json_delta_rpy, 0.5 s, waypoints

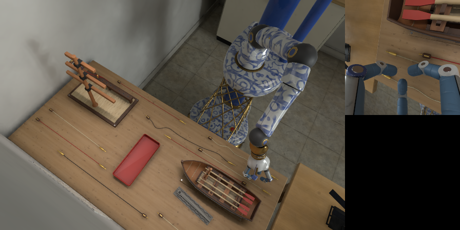R 579 314 83, 19 43 -88, -29 -84 -47, 22, tips 0 -19 132, 16 9 132, -16 9 132. Base. Camera 1043 90 1152, -42 -22 -88, -55 83 6

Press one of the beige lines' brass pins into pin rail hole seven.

{"arm": {"position": {"x": 5.1, "y": 42.9, "z": -12.1}, "rotation": {"roll": -0.7, "pitch": 2.4, "yaw": 6.1}, "thumb": {"thumb_x": 0.0, "thumb_y": -0.3, "thumb_z": 0.2}, "index": {"index_x": 0.0, "index_y": -0.1, "index_z": 0.1}, "middle": {"middle_x": -0.3, "middle_y": 0.1, "middle_z": 0.2}}, "base": {"forward": 0.0, "left": -0.1, "turn_left": 0.0}}
